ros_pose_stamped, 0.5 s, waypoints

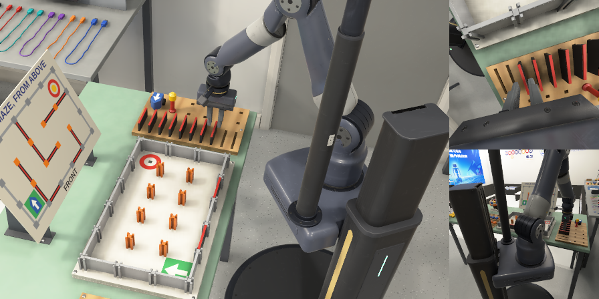R 368 250 60, 0 1 -100, 54 84 0, 20. Base. Camera -840 743 1168, 67 -30 -68, -35 -94 7
pose: {position: {x: 0.3678, y: 0.2496, z: 0.0599}, orientation: {x: -0.279, y: -0.960, z: -0.003, w: 0.001}}
gripper: {position: 0.0203}
base: {forward: 0.0000, left: 0.0000, turn_left: 0.000}

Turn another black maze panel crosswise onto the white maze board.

pose: {position: {x: 0.3682, y: 0.2496, z: 0.0275}, orientation: {x: -0.279, y: -0.960, z: 0.001, w: 0.002}}
